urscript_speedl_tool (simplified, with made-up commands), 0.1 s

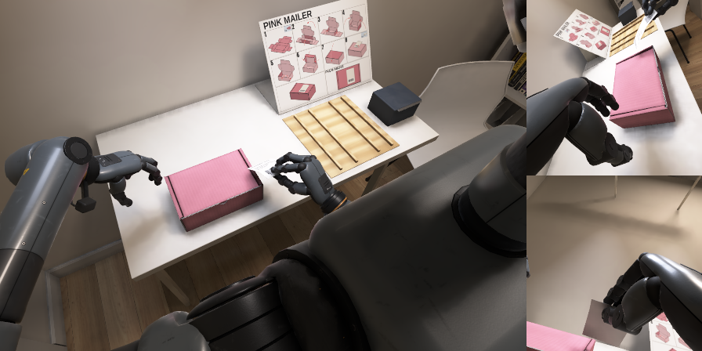R 32 556 422, -79 32 52, -9 -90 42, 2, tips 17 28 122, 23 46 123, 6 48 123, -13 40 60. L -285 566 370, 2 100 3, -61 4 -79, 60, tips 17 -8 124, 27 -85 125, 6 -85 125, -13 -40 67. Base. Camera 1501, 0 81 59, 100 0 0

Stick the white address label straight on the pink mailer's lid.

right: speedl(in_tool([0.000, 0.000, 0.000, 0.00, 0.00, 0.00]), a=5)
right: rq_move(255)
right: set_thumb([0.000, 0.014, 0.000])
right: set_index([0.000, 0.000, 0.000])
right: set_middle([0.000, -0.012, 0.001])
right: set_ring([0.000, 0.000, 0.000])
left: speedl(in_tool([0.000, 0.000, 0.000, 0.00, 0.00, 0.00]), a=5)
left: rq_move(95)
left: set_thumb([0.000, 0.000, 0.000])
left: set_index([0.000, 0.000, 0.000])
left: set_middle([0.000, 0.000, 0.000])
left: set_ring([0.000, 0.000, 0.000])
set_base([0.000, 0.000, 0.00])
